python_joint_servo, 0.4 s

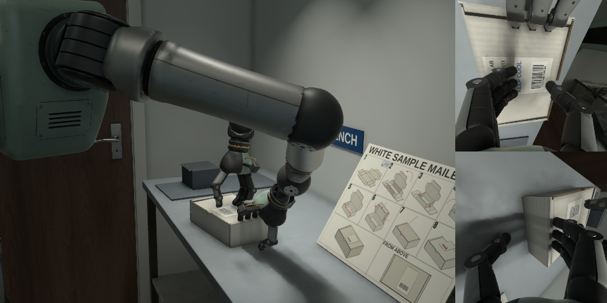R joints 68 47 -98 92 -34 10 51, 545 -96 929, 12 66 -75, 11 74 67, 70, tips 0 -45 145, 23 43 146, 0 43 147, -23 43 147. L joints 90 1 -116 59 -74 22 140, 564 30 969, -18 2 -98, -97 16 18, 48, tips 0 34 145, 23 -32 146, 0 -31 146, -23 -31 146. Torso joints 869. Base. Camera -262 -962 1391, 62 75 -21, 77 -64 0
right.servo_j([1.186, 0.818, -1.703, 1.614, -0.586, 0.178, 0.884])
right.gripper.move(0.070)
right.move_thumb(0.000, -0.045, 0.145)
right.move_index(0.023, 0.043, 0.146)
right.move_middle(0.000, 0.043, 0.147)
right.move_ring(-0.023, 0.043, 0.147)
left.servo_j([1.577, 0.009, -2.024, 1.030, -1.286, 0.377, 2.445])
left.gripper.move(0.048)
left.move_thumb(0.000, 0.034, 0.145)
left.move_index(0.023, -0.032, 0.146)
left.move_middle(0.000, -0.031, 0.146)
left.move_ring(-0.023, -0.031, 0.146)
torso.move(0.869)
base.move(0.000, 0.000, 0.000)

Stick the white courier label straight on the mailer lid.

right.servo_j([1.189, 0.808, -1.711, 1.603, -0.604, 0.172, 0.889])
right.gripper.move(0.055)
right.move_index(0.023, 0.037, 0.146)
right.move_middle(0.000, 0.036, 0.147)
right.move_ring(-0.023, 0.033, 0.146)
left.servo_j([1.571, -0.105, -2.086, 0.802, -1.310, 0.481, 2.335])
left.gripper.move(0.052)
left.move_thumb(0.000, 0.035, 0.145)
left.move_index(0.023, -0.034, 0.147)
left.move_middle(0.000, -0.035, 0.147)
left.move_ring(-0.023, -0.035, 0.147)
